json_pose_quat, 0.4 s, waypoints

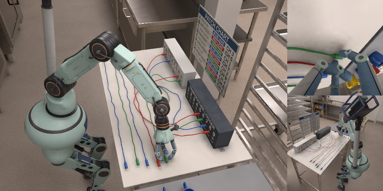R 395 -419 15, 0 -43 -90, -1 -90 43, 29, tips 0 28 103, 17 9 147, -17 10 147. Base. Camera 131 -1050 1037, 18 71 -68, 97 -24 0
{"arm": {"position": [0.395, -0.419, 0.015], "rotation": [0.219, 0.976, -0.003, 0.001], "gripper": 0.029, "thumb": [0.000, 0.028, 0.103], "index": [0.017, 0.009, 0.147], "middle": [-0.017, 0.010, 0.147]}, "base": [0.000, 0.000, 0.000]}

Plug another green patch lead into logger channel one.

{"arm": {"position": [0.395, -0.419, 0.010], "gripper": 0.028, "thumb": [0.000, 0.028, 0.102], "index": [0.017, 0.009, 0.146], "middle": [-0.017, 0.009, 0.147]}}
